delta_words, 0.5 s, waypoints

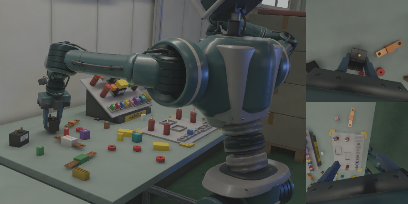R 252 219 1533, 0 100 0, 96 0 -27, 110. L -358 437 1365, -15 97 21, 81 0 58, 40. Base. Camera 480, 2 24 97, 100 -7 0

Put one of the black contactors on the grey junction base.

R right 0 tipaway 0 L right 80 up 49 away 24 tipnear 1 cw 11 close 40 B500500500
